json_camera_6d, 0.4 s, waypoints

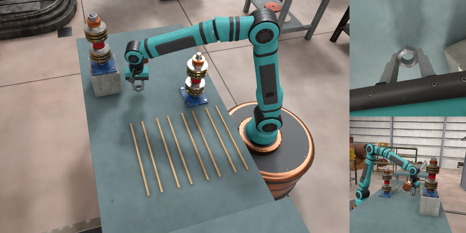R -186 -148 1431, -4 62 79, -100 2 -6, 35. Camera 1111, 4 -62 -79
{"arm": {"position": [-0.186, -0.148, 1.431], "rotation": [0.052, 0.788, -0.614, -0.998, 0.019, -0.060], "gripper": 0.035}}

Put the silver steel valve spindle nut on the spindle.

{"arm": {"position": [-0.120, -0.255, 1.301], "rotation": [0.548, 0.669, -0.502, -0.836, 0.411, -0.364], "gripper": 0.020}}
